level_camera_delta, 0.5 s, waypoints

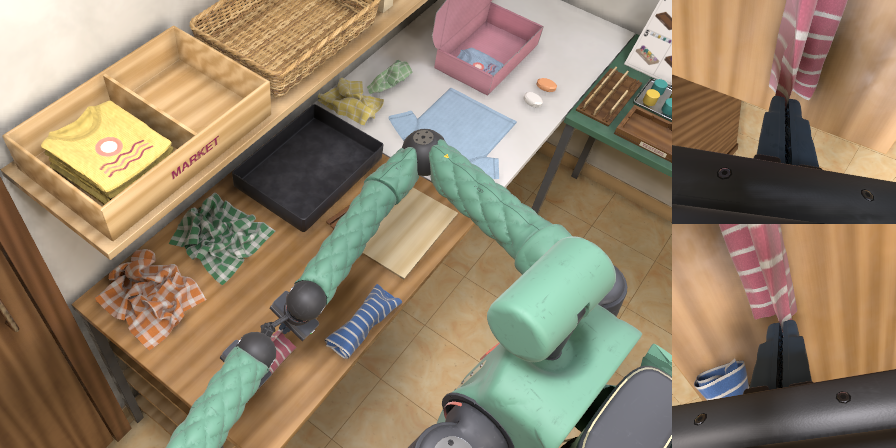R -70 1531 844, -25 95 20, -72 -32 61, 2. L -173 1530 715, -25 95 20, 74 32 -59, 2. Base. Camera 2474, 3 80 61, 100 -4 0

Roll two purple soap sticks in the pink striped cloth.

R540553467512500513498 L540554467511501513499 B500500500
